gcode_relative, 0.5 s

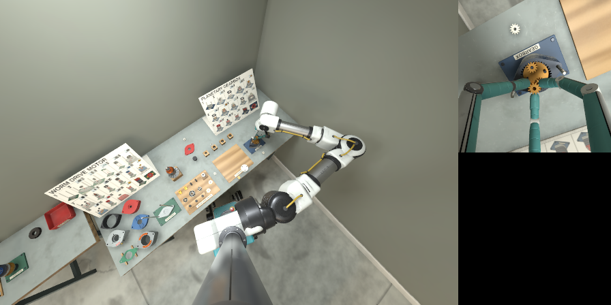R 460 -352 98, 3 3 -100, 59 81 5, 16, tips 0 -14 199, 12 7 200, -13 7 199. Base. Camera 84 -29 1013, 34 -11 -93, -33 -94 0

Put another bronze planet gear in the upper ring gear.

G91 G1 X-0.9 Y-3.6 Z-15.8 A0.0 B0.0 C0.0 S0.9
